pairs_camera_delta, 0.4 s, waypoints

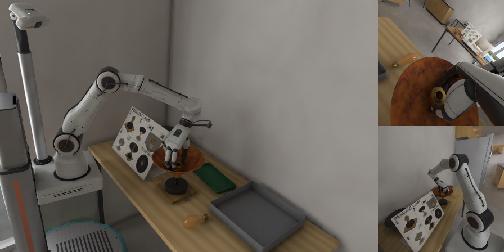R -56 189 1351, -5 89 46, -59 35 -73, 49, tips 22 28 176, 34 98 178, 8 98 177, -14 58 81, -31 59 74. Camera 905, 8 -91 -42

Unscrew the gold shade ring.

position x=+0 y=-1 z=+0 rotation rx=+3.5 ry=-43.7 rz=-20.5 grip=-15 thumb thumb_x=+0 thumb_y=+25 thumb_z=-5 index index_x=-2 index_y=-12 index_z=-3 middle middle_x=+0 middle_y=-12 middle_z=-4 ring ring_x=-1 ring_y=+3 ring_z=-2 little little_x=+0 little_y=+0 little_z=-1
